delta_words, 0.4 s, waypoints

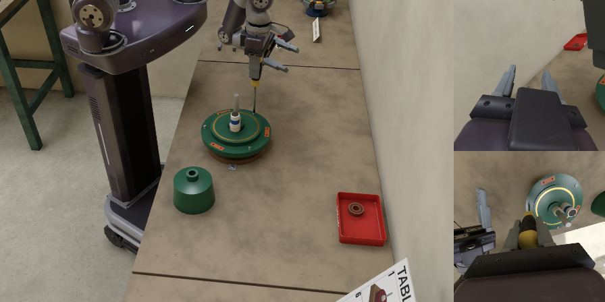R 78 723 1142, -2 100 0, -29 -1 -96, 30. L 181 730 1215, 79 7 -61, -50 65 -57, 56. Base. Camera 944, -1 67 74, 100 1 0

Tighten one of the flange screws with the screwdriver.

R down 4 cw 4 close 9 L down 1 away 1 tipaway 0 B500500500
